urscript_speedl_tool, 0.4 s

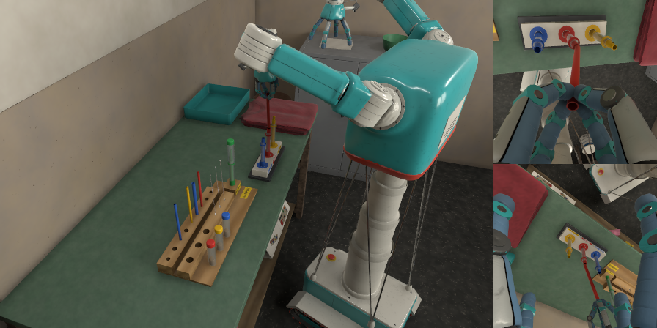R 302 426 1352, 0 100 0, -47 0 -88, 126, tips 0 -73 123, 72 0 123, 0 72 123, -72 0 123. L 71 576 1210, 7 98 19, -45 -14 88, 4, tips 0 7 123, 9 0 123, 0 -11 124, -8 0 122. Base. Camera 903, 0 59 81, 100 1 0

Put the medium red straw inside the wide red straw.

speedl(in_tool([0.000, 0.000, 0.000, 0.00, 0.00, 0.00]), a=5) # right
rq_move(0) # right
set_thumb([0.000, 0.000, 0.000]) # right
set_index([0.000, 0.000, 0.000]) # right
set_middle([0.000, 0.000, 0.000]) # right
set_ring([0.000, 0.000, 0.000]) # right
speedl(in_tool([0.004, -0.005, 0.024, 0.00, 0.00, 0.00]), a=5) # left
rq_move(255) # left
set_thumb([0.000, 0.003, 0.001]) # left
set_index([0.000, 0.000, 0.000]) # left
set_middle([0.000, 0.000, 0.000]) # left
set_ring([0.000, 0.000, 0.000]) # left
set_base([0.000, 0.000, 0.000])
